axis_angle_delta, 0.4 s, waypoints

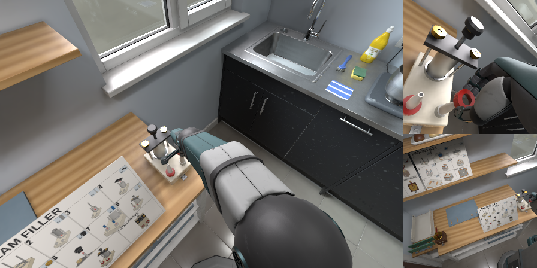R 3 627 158, 0 0 -100, -7 100 0, 31, tips 16 23 124, 22 69 125, 4 70 125. Base. Head 72 54. Camera -37 242 787, 18 55 -81, 95 -31 0

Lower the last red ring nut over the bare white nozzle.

position: 0.0 0.1 -5.3; rotation: -0.19 0.80 0.57 0.2; gripper: 1.7; thumb: 0.1 1.5 -0.3; index: -0.1 -1.0 -0.3; middle: 0.0 -0.4 -0.1
head: -0.1 0.0
